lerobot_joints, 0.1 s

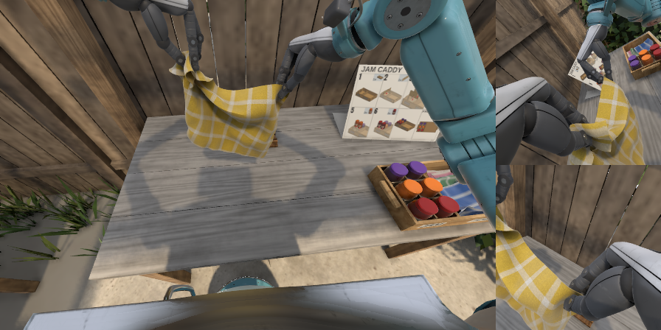R joints 73 38 -39 115 68 -88 58, 491 -108 1179, -6 43 -90, 98 18 3, 0, tips 15 38 124, 22 49 125, 6 50 126. L joints 115 41 -86 94 117 -58 -7, 493 70 1240, 1 -21 -98, -44 88 -19, 0, tips 13 -38 124, 21 -49 125, 2 -49 125. Torso joints 345. Base. Camera 129 -6 1393, 60 -5 -80, -8 -100 0
{"right_j1.pos": 72.9, "right_j2.pos": 38.1, "right_j3.pos": -39.3, "right_j4.pos": 114.8, "right_j5.pos": 67.6, "right_j6.pos": -88.1, "right_j7.pos": 58.5, "right_grip.pos": 0, "right_thumb_x.pos": 14.7, "right_thumb_y.pos": 38.1, "right_thumb_z.pos": 124.5, "right_index_x.pos": 21.6, "right_index_y.pos": 49.3, "right_index_z.pos": 125.4, "right_middle_x.pos": 5.6, "right_middle_y.pos": 50.0, "right_middle_z.pos": 126.1, "left_j1.pos": 115.1, "left_j2.pos": 40.6, "left_j3.pos": -86.0, "left_j4.pos": 94.2, "left_j5.pos": 117.1, "left_j6.pos": -58.2, "left_j7.pos": -7.2, "left_grip.pos": 0, "left_thumb_x.pos": 12.9, "left_thumb_y.pos": -38.0, "left_thumb_z.pos": 124.4, "left_index_x.pos": 21.4, "left_index_y.pos": -48.7, "left_index_z.pos": 125.2, "left_middle_x.pos": 2.5, "left_middle_y.pos": -49.0, "left_middle_z.pos": 124.7, "t1.pos": 344.9, "forward.pos": 0.0, "left.pos": 0.0, "turn_left.pos": 0.0}

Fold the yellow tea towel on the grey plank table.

{"right_j1.pos": 79.7, "right_j2.pos": 36.5, "right_j3.pos": -42.4, "right_j4.pos": 112.5, "right_j5.pos": 67.6, "right_j6.pos": -94.1, "right_j7.pos": 53.5, "right_grip.pos": 0, "right_thumb_x.pos": 19.1, "right_thumb_y.pos": 72.8, "right_thumb_z.pos": 107.2, "right_index_x.pos": 17.8, "right_index_y.pos": 26.0, "right_index_z.pos": 113.6, "right_middle_x.pos": 4.9, "right_middle_y.pos": 37.5, "right_middle_z.pos": 119.0, "left_j1.pos": 115.9, "left_j2.pos": 41.6, "left_j3.pos": -88.5, "left_j4.pos": 97.9, "left_j5.pos": 113.1, "left_j6.pos": -55.1, "left_j7.pos": 1.9, "left_grip.pos": 0, "left_thumb_x.pos": 19.1, "left_thumb_y.pos": -72.4, "left_thumb_z.pos": 107.1, "left_index_x.pos": 17.8, "left_index_y.pos": -25.3, "left_index_z.pos": 112.3, "left_middle_x.pos": 5.2, "left_middle_y.pos": -39.1, "left_middle_z.pos": 118.3, "t1.pos": 344.9, "forward.pos": 0.0, "left.pos": 0.0, "turn_left.pos": 0.0}
